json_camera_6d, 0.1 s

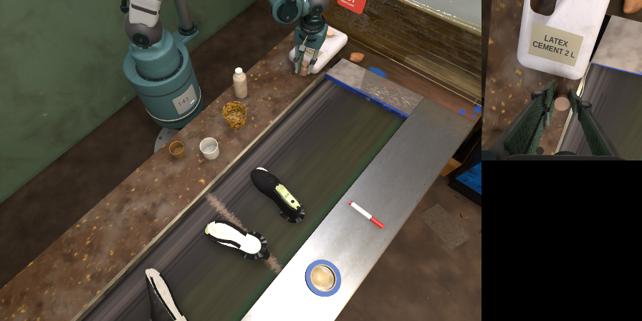R 278 -409 1240, 7 43 90, 88 40 -26, 36. Camera 1040, -8 -43 -90
{"arm": {"position": [0.278, -0.409, 1.240], "rotation": [0.470, -0.811, 0.347, 0.880, 0.399, -0.259], "gripper": 0.036}}

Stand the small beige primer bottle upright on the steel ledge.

{"arm": {"position": [0.297, -0.391, 1.199], "rotation": [0.471, -0.812, 0.345, 0.879, 0.397, -0.265], "gripper": 0.026}}
